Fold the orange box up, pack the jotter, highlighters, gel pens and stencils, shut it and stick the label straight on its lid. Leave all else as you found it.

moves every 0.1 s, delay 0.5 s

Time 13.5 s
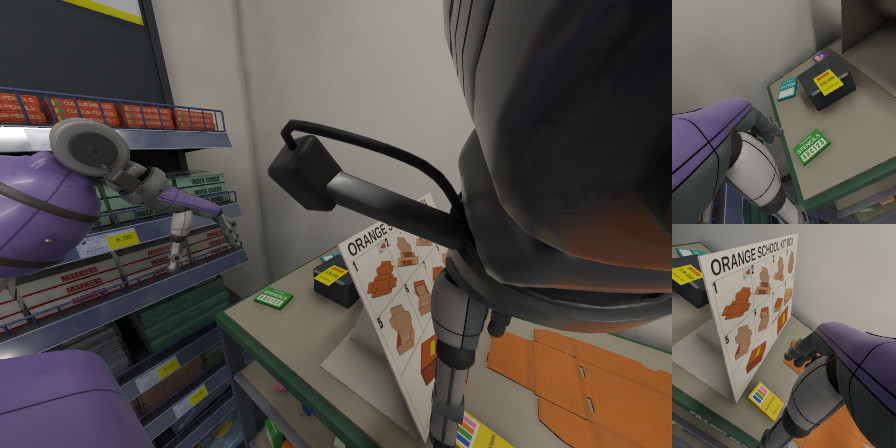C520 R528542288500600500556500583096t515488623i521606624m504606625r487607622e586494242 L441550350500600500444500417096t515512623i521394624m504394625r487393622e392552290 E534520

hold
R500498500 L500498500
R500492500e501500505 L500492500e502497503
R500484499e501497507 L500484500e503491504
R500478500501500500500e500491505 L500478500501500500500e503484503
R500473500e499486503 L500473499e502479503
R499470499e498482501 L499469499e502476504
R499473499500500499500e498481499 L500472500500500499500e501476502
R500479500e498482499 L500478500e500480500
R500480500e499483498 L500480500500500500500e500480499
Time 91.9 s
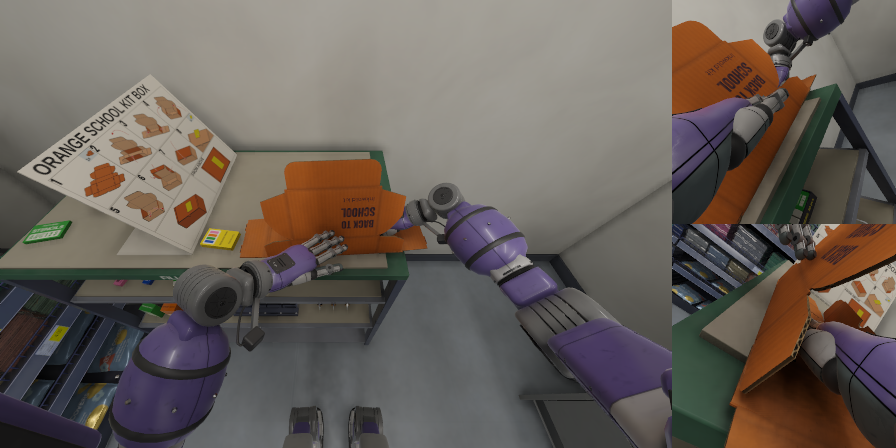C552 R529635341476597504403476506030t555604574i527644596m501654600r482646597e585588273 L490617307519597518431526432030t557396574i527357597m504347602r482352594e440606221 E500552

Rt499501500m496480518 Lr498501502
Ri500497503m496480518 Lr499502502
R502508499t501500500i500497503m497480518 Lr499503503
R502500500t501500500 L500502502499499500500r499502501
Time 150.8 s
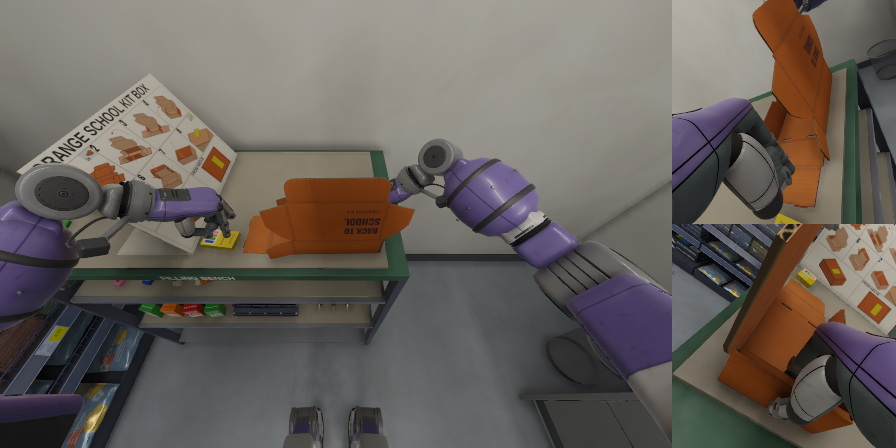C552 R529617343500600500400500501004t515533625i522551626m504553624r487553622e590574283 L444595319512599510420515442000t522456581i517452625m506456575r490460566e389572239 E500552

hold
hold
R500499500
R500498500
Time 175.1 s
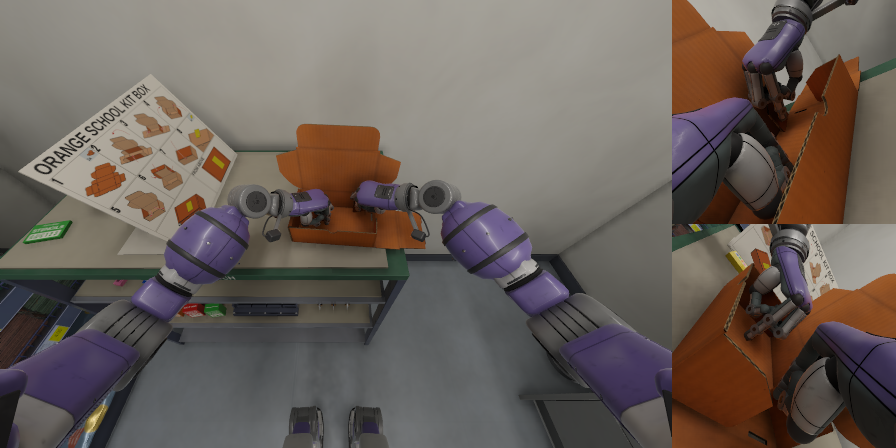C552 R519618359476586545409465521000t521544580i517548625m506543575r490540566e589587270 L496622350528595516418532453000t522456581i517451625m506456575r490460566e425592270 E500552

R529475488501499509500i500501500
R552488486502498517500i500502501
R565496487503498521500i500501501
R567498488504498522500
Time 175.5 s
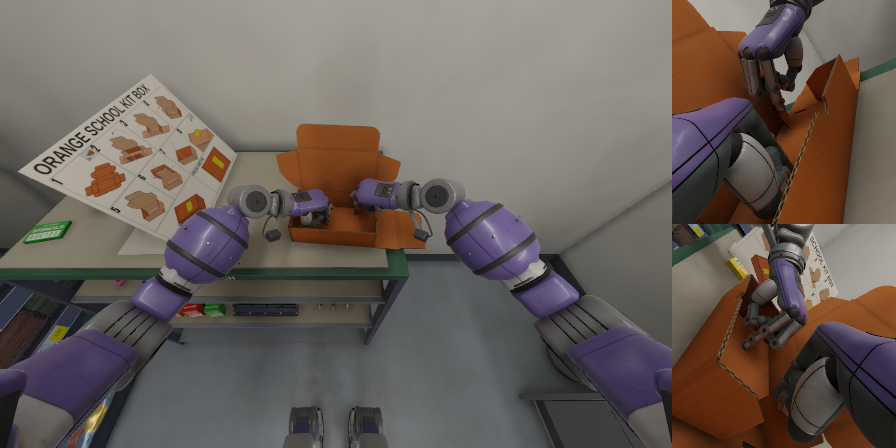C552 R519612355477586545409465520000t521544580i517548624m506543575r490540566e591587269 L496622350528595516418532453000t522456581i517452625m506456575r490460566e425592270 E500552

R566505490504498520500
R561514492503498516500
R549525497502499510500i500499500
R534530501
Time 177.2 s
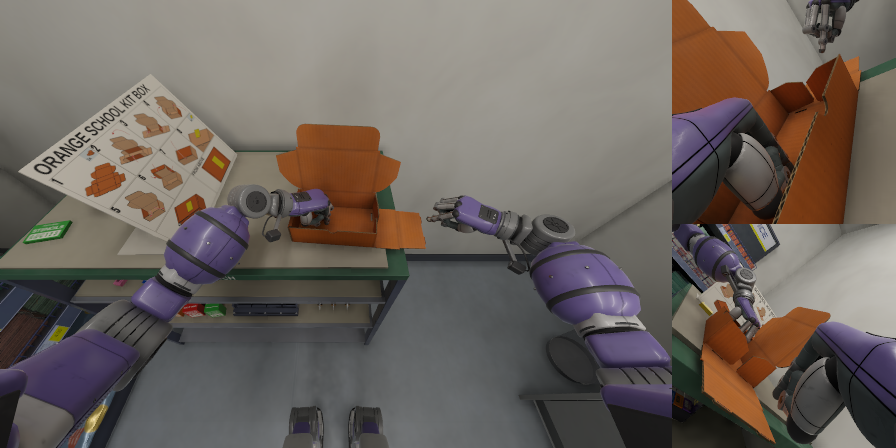C552 R565612344442566549430429512000t521544580i518548625m506543575r490540566e601588250 L496622350528595516418532453000t522456581i517452625m506456575r490460566e425592270 E500552

Rt499493527i499526504m499504519r500499511
Rt496470542i501543503m498525542r499510538 Li498493502
Rt495452536i502543499m498549545r498538553
Rt496450518i504537496m499558531r498564543
Rt498470503m500537510r499558519 Li499495501
Rt499486498m500520501r500527503
Rt500495499m500507499r500512498 Li499496501
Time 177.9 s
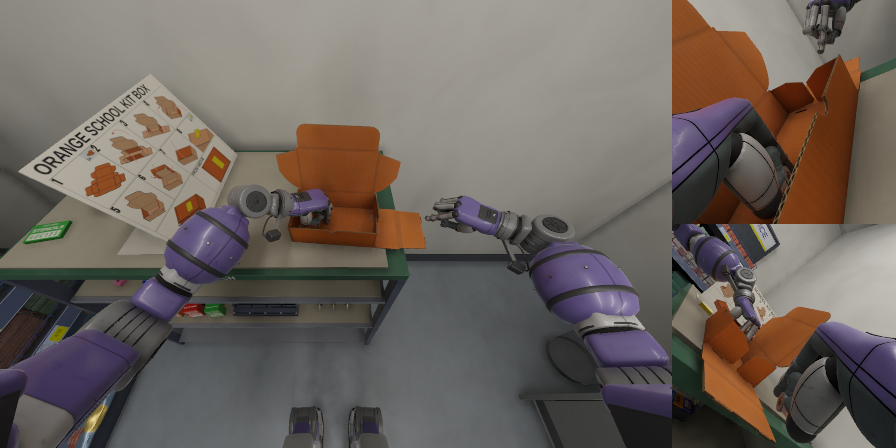C552 R565612344442565549430429512000t520544589i517555627m506543580r490539568e601588250 L496622350528595516418532453000t522456581i517452625m506456575r490460566e425592270 E500552

Rt500503501i501500500m500499500r500502499 Li499495502
R500502501t500510501i500494501m500490500r500497499
R500504501t500515501i500489500m500488500r500490499 Li499496501
R500505501m500489500r500489500 Li499496501
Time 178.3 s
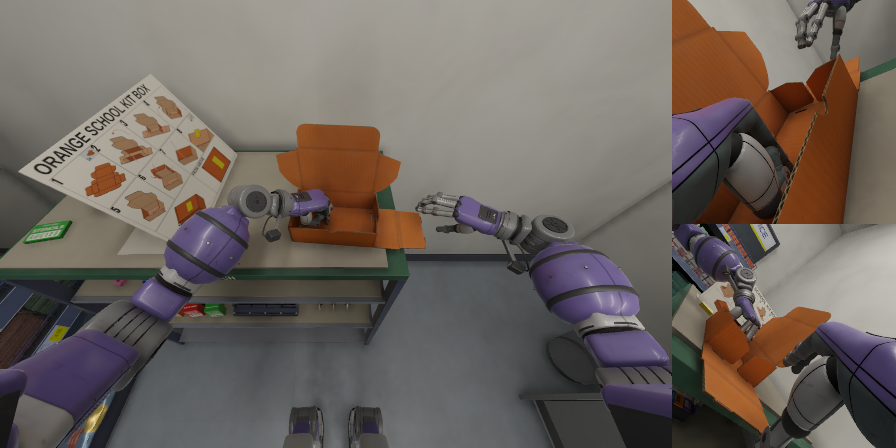C552 R565612344442566549430429512095t515491624i520602625m504600626r488600623e601588250 L496622350528595516418532453000t522456581i517451625m506456575r490460566e425592270 E500552

R500505502t500509500m500489500r500489500 Li499497501
R500505502t500511500i500494499m500488500r500488500
R500505501t500513500i500489500m500488500r500489500
R500505501t500511500i500487500m500488500r500489500 Li499496501
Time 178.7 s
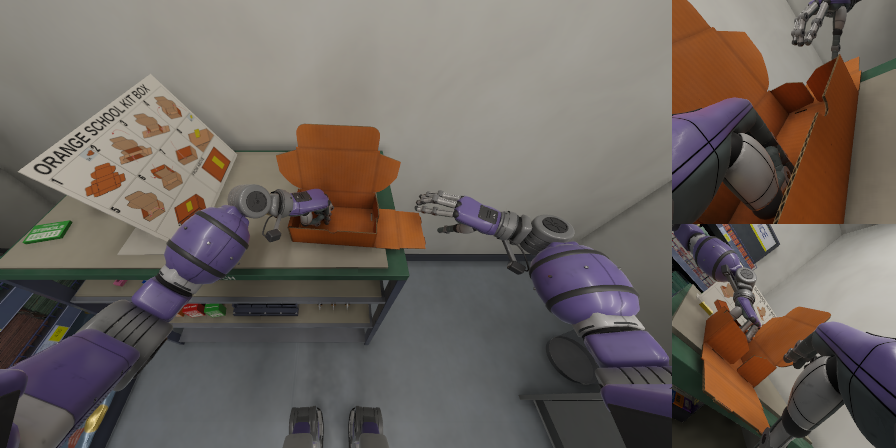C552 R565612344442566549430429512088t515495625i521598627m504598626r488601622e601588250 L496622350528595516418532453000t522456581i517452625m506456575r490460566e425592270 E500552

R500505501t500510500i500488500m500488500r500488500 Li499495501
R500505501t500509500i500488500m500494500r500488500
R500505501t500503500i500495500m500494500r500495500 Li499494501
R501505501t500503500i500495500r500496500 Li499495501
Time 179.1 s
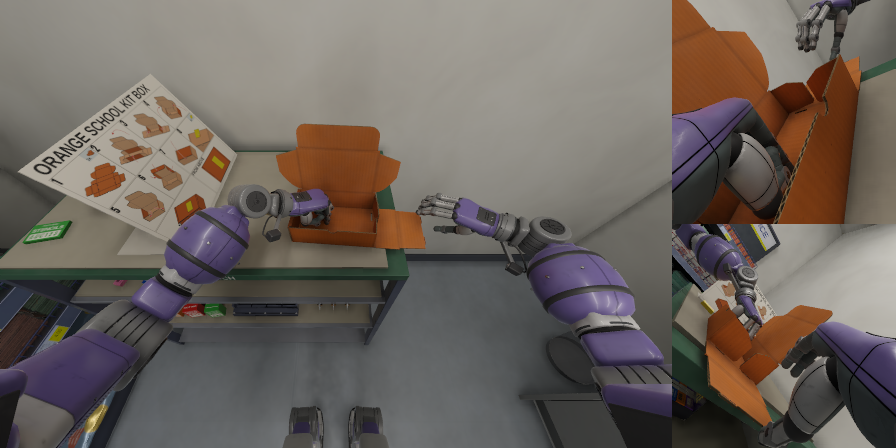C552 R565614344442565549430429512066t515507625i521591625m504586626r488589622e600588251 L496622350528595516418532453000t522456581i517452624m506456575r490460566e425592270 E500552

R501505501i500499500m500498500
R500505501t500507498i500495499m500498499 Li499494501
R500505501t500501500i501500500m500500499
R500510501t500501500i500499500
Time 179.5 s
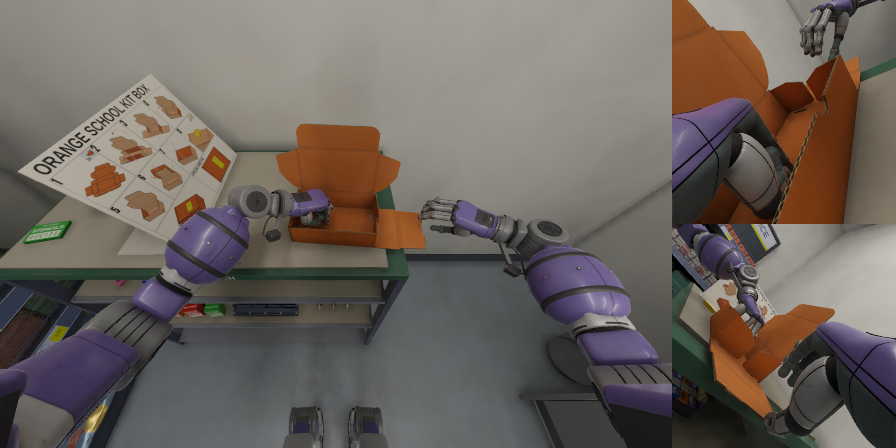C552 R565616344442565549430429512038t515520625i521575625m504572626r488574622e600589251 L496622350528595516418532453000t522456581i517453624m506456575r490460566e425592270 E500552

R500516501
R499517501i500499500
R499513502m500500501 Li498494502
R494508502
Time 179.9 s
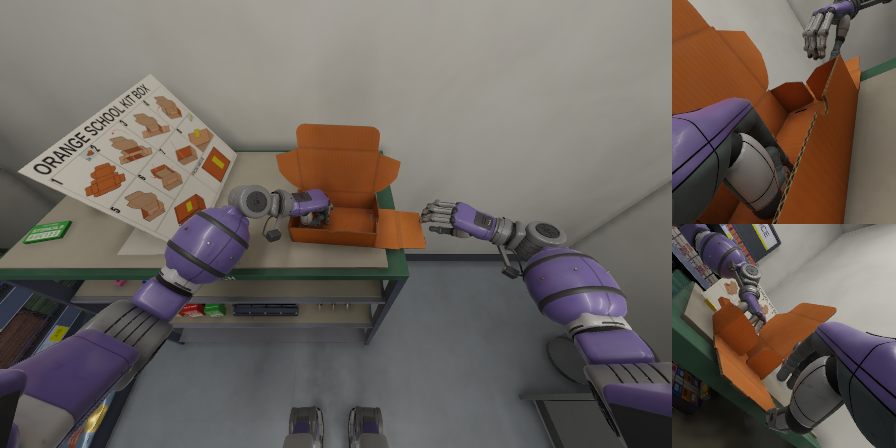C552 R565618344442565549430429512029t515525624i521569625m504569625r488570622e599589251 L496622350528595516418532453000t522456581i517453624m506456575r490460566e425592270 E500552

R486504502 Li498492502
R482499502 Li498493502
R483496503
R485492503500500499500
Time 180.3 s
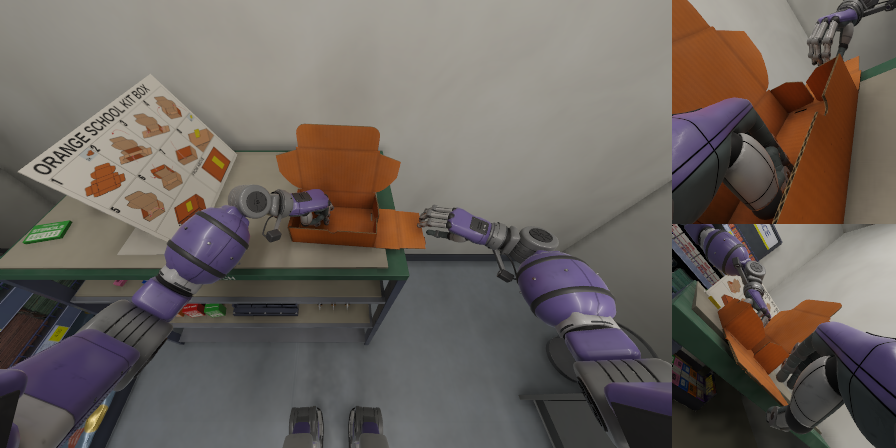C552 R565623344442565549430429512030t515525624i521570625m504569625r488570622e597590252 L496622350528595516418532453000t522456581i517453624m506456575r490460566e425592270 E500552

R487489502e505498496
R492491501499500499500
R497497501
hold
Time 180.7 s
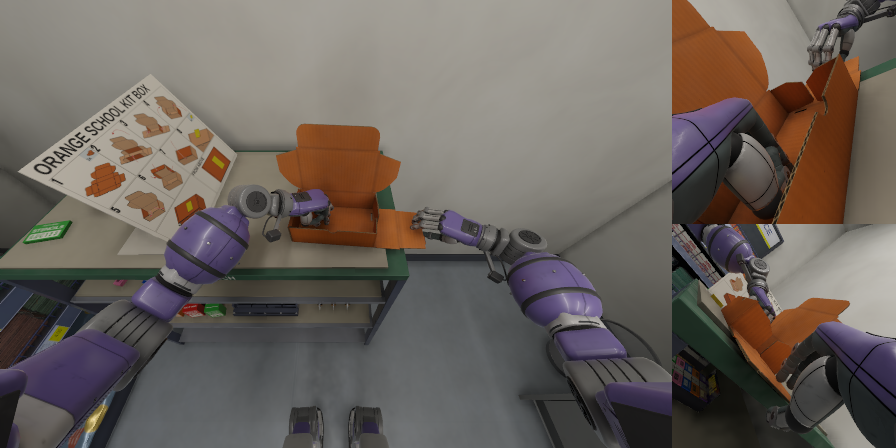C552 R559624345442566549430429512030t515525624i521569625m504569626r488570622e594592252 L496622350528595516418532453000t522456581i517452625m506456575r490460566e425592270 E500552

hold
R499497502500500498500i500499500m500498500r500498500
R498493502500500496500i500496500m500494500r500495500
R498492501499500496500i500496500r500495500 Li499494501
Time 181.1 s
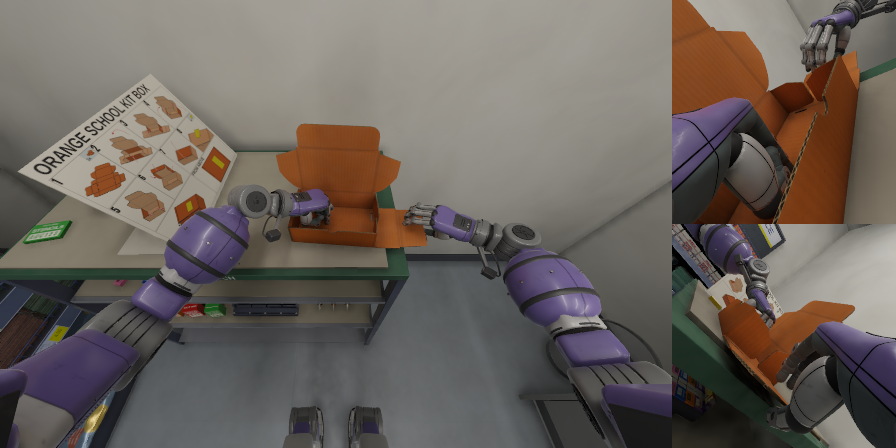C552 R555620345443567548429431513030t515524625i521569625m504569626r488570622e596591251 L496622350528595516418532453000t522456581i517452625m506456575r490460566e425592270 E500552

R500493501499500497500i500496500m500494500r500495500
R501494501499500498500i500496500m500494500r500494500 Li499496501
R502494501500500498500i500496500m500494500r500495500 Li499496502
R503495500500500498500i500496500m500494500r500494500
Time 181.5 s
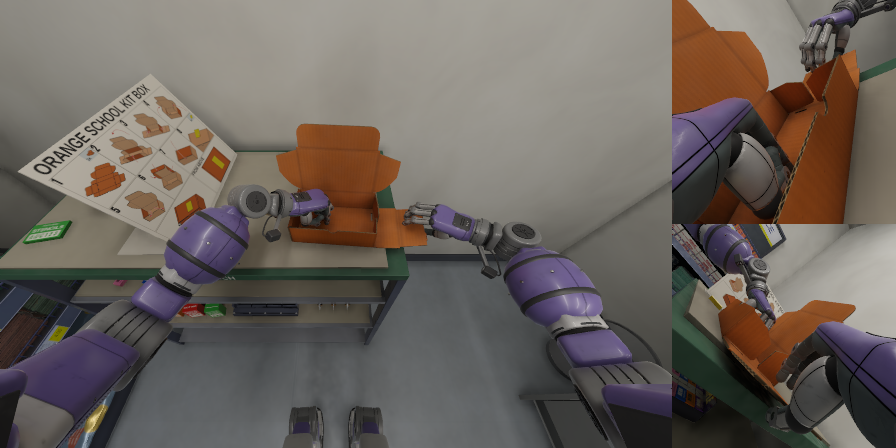C552 R555620345444567548428431513030t515524625i521569625m504569626r488570622e596591251 L496622350528595516418532453000t522456581i517452625m506456575r490460566e425592270 E500552

R503495500500500498500i500495500m500494500r500494500
R502496499499500497500i500495500m500494500r500494500 Li499496501
R501497497i500495500m500494499r500494500
Ri500495500r500495500 Li499497501
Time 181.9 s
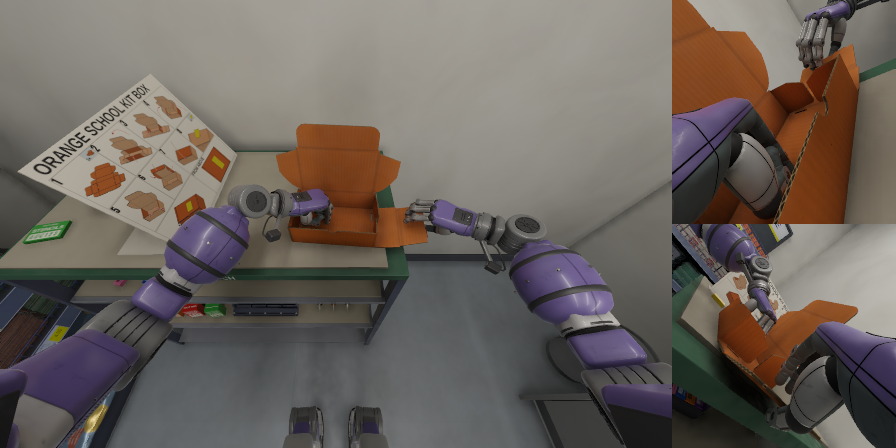C552 R554617345447570548425435514024t515524625i521564625m504562626r488563622e599590250 L496622350528595516418532453000t522456581i517451624m506456575r490460566e425592270 E500552

Ri500495500
R500500501i500495500 Li499498501
Rt500507499i500499499r500496500
Rt501512498i500498498m500499499 Li499497500
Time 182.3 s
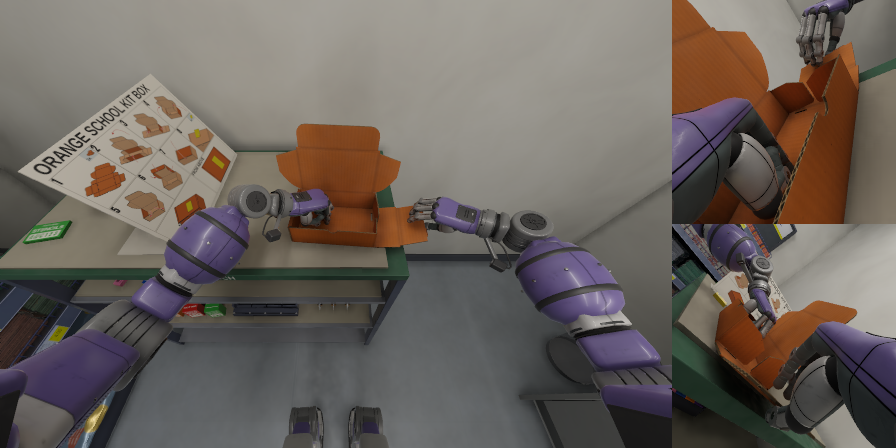C552 R555615345450572547423437514017t515524625i521559625m504554626r488556622e601588250 L496622350528595516418532453000t522456581i517452625m506456575r490460566e425592270 E500552

Rt501516496i499496497m500497498
Rt501514496i499495498
Rt501509498m500497499 Li499498501
Li500500501
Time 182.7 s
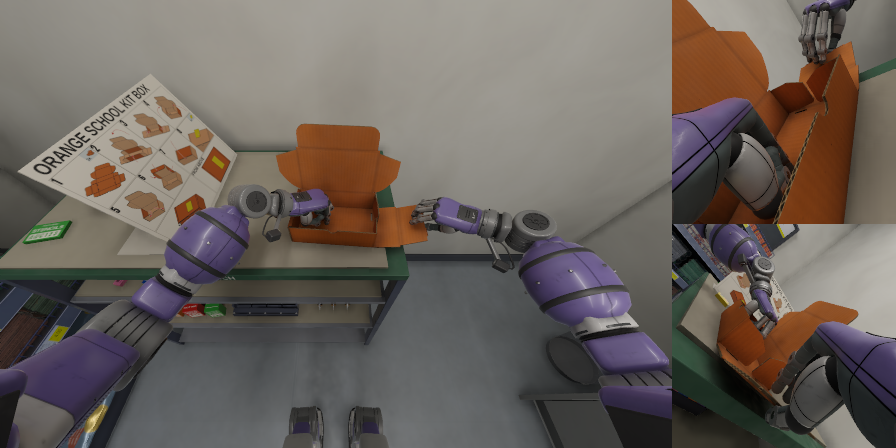C552 R556614344450573547423438514013t515524625i521553626m504550625r488551622e602588249 L496622350528595516418532453000t522456581i517452624m506456575r490460566e425592270 E500552

Rt501508498i500495499m500496499 Li500501500
Rt501509498
R500500501t501510497i500494498m500496499 Li500501499
Rt501511497m501495499 Li500499500
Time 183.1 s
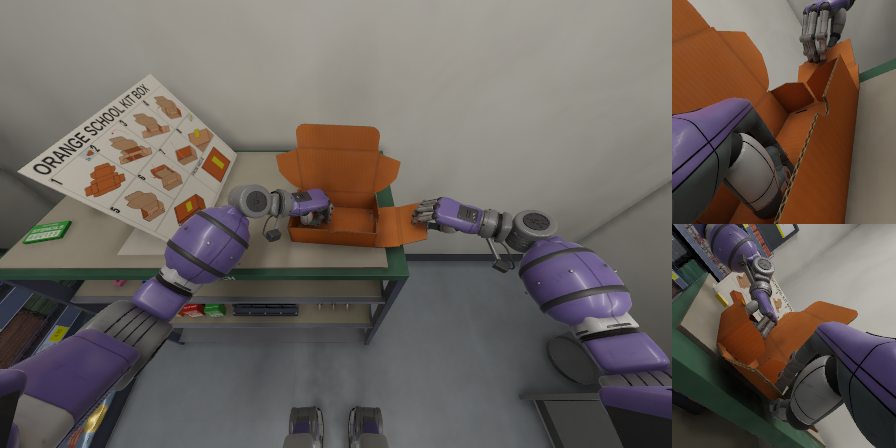C552 R556614344450573547423438514001t515534623i520551624m504549624r488548622e602588249 L496622350528595516418532453000t522456581i517452624m506456575r490460566e425592270 E500552

Rt501512497i500494498
Rm501495498
Ri499494498 Li501505498
R495495501499500494500 Li500501500
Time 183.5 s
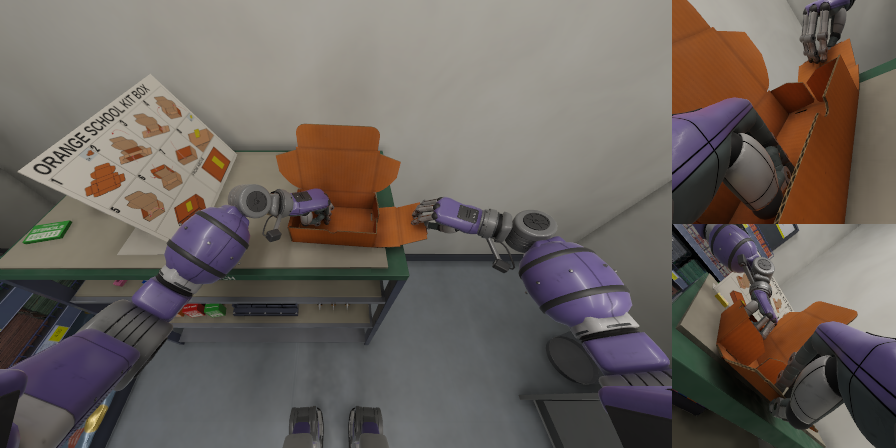C552 R556614344450573547423438514001t515534623i521550624m504548624r488548622e602588249 L496622350528595516418532453000t522456581i517452624m506456575r490460566e425592270 E500552

R485483503497500484500 Li501508497
R476474504496500478500 Li500504499
R471474503496500479500 Li501506498
R468479503496500481500 Li501507497
